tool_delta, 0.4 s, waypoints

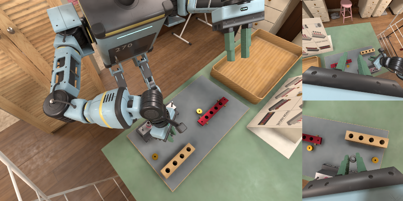R 54 596 199, 34 93 -16, -41 -1 -91, 21. L 222 303 324, 17 77 -62, -97 1 -26, 31. Base. Camera 702, -4 85 52, 100 5 0

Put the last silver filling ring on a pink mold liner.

R462422473513499470479 L499500499 B500500500
